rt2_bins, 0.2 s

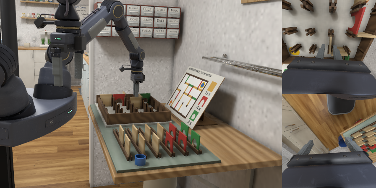R 321 -229 1124, 0 0 -100, 0 100 0, 110. L 318 607 897, 0 0 -100, -44 90 0, 27. Base. Camera 676 -943 1265, -20 95 -22, 98 22 4

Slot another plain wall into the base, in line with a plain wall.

0 128 128 128 128 128 128 0 138 104 135 128 128 104 193 128 128 128
